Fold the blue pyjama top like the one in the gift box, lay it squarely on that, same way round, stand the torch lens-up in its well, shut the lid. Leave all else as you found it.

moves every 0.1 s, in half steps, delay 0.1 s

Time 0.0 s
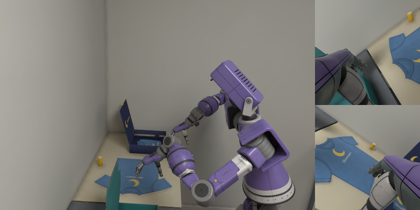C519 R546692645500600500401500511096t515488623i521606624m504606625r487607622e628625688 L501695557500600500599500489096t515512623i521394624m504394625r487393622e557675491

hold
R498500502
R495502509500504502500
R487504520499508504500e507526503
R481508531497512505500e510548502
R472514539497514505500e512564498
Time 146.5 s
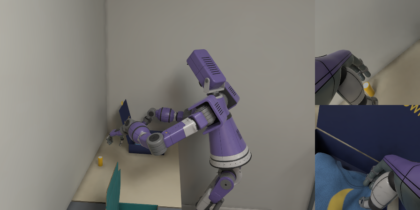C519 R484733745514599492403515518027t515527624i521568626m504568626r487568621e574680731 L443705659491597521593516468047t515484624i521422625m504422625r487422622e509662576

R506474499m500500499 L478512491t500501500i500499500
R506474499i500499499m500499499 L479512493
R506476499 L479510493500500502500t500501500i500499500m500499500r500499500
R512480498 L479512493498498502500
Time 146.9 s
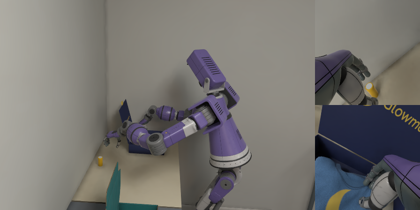C519 R485728745514599492403515518027t515526624i521568626m504568625r487568621e575680732 L439707658489597521593517468049t515485624i521422625m504421625r487421622e509662577

R518482497500500498500 L481512495498498502500t500501500i500499500
R525482494499498494500 L483510497500498502500
R531480493499496492500 L483510495t500501500i500499500m500499500r500499500
R538482494499496492500 L483510495500498502500
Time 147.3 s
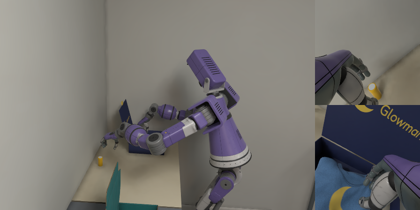C519 R489724744515599492403516517026t515526624i521567625m504567625r487568621e578681733 L435709657488597520593518469050t515486624i521421625m504420625r487420622e508663578

R542484494499496492500 L483510497i500499500
R545484493498496490500 L486508498
R545482491498494490500 L488508498t500501500i500499500r500499500
R545486491498494490500 L488508498
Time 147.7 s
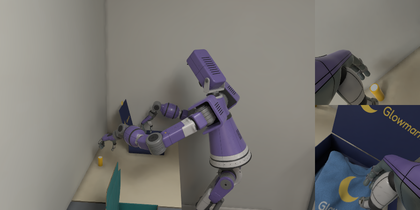C519 R497720743521597492403522514026t515526624i521567625m504567625r487568621e583683736 L431711656487597521593519470052t515486624i521420625m504420625r487419622e508664580

R541488492498496490500 L488508498500498502500m500499500
R536490496499496492500 L490506500
R528494496497496492500 L494506499
R516496498
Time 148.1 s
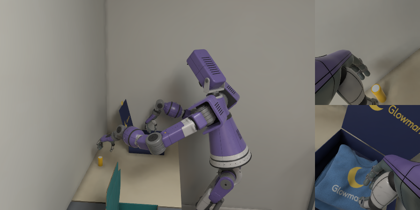C519 R507717741527596492405528510026t515526624i521567625m504567625r487568621e588684739 L429713656486597521594520471053t515487624i521419625m504419625r487419622e508664582

R504498499500500498500 L498500500
hold
hold
R500502490t500501500i500499500m500499500r500499500
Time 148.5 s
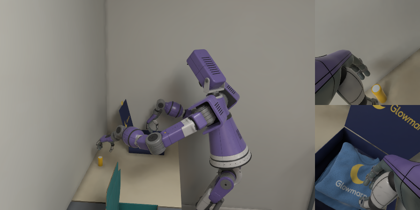C519 R508717741529595492405530510026t515526624i521567625m504567625r487568621e589683739 L428713656486597521594520471053t515487624i521419625m504419625r487419622e508664582

R501504480t500503500r500498500
R502508471t500501500m500498500
R503510469t500502500m500499500r500498500
R504512463498500500500t500506499i500497500m500498500
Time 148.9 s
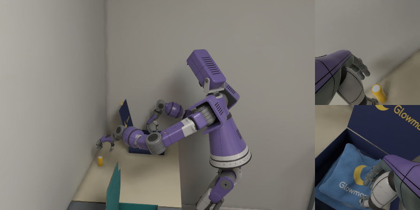C519 R508718737529595492405530510023t515528624i521566625m504566625r487566621e589685738 L428713656486597521594520471053t515487624i521419625m504419625r487419622e508664582

R504512461t500502500m500497500r500498500
R504514459t500502500i500499500m500499500
R504514461t500499500i500499500m500499500r500498500
R503514465
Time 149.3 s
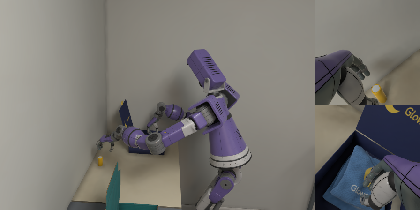C519 R509721728529595491405529510018t515531624i521564625m504564625r487564621e590688734 L428713656486597521594520471053t515487624i521419625m504419625r487419622e508664582

R503516467t500505499i500497500m500498500r500498500
R502516473t500502500m500497500
R501514482t500502500i500499500m500499500
R500516490t500498501i500499500m500499500
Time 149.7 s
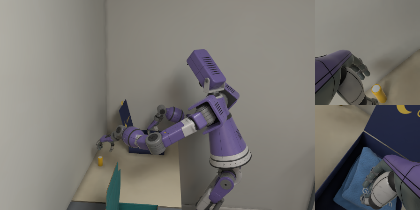C519 R510724722529595491405529510013t515534623i521561625m504562625r487562621e590690732 L428713656486597521594520471053t515487624i521419625m504419625r487419622e508664582

R501518494t500501500
R501520496t500506498i500496499m500497499
R501520496t500501500i500499500m500499500
R501522496t500505499i500498499m500499499
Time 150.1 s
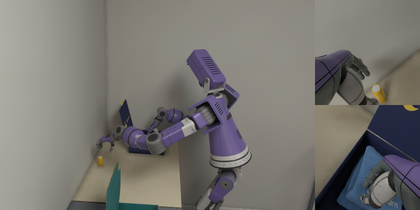C519 R510728721529595491405530510008t515536623i521559625m504560625r487562621e591692731 L428713656486597521594520471053t515487624i521419625m504419625r487419622e508664582

R499520496t500496502i500502501m500501501
R500520498
R502518498
R502514498
